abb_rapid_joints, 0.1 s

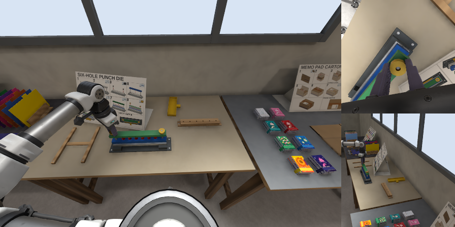R joints -89 96 86 111 83 92 17, 626 258 127, 0 0 -100, 63 78 0, 27. Torso joints 617. Base. Camera 252 -2 611, 71 -2 -71, -3 -100 0
MoveAbsJ [-89.4,95.5,85.8,110.6,83.2,91.9,17.2], vmax, fine, tool0;
g_MoveTo 27.5;
Set_torso [617.0];
Set_base [0.0,0.0,0.0];

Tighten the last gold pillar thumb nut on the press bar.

MoveAbsJ [-89.3,94.2,84.7,110.6,84.0,93.5,44.1], vmax, fine, tool0;
g_MoveTo 0.0;
Set_base [0.1,0.0,0.0];
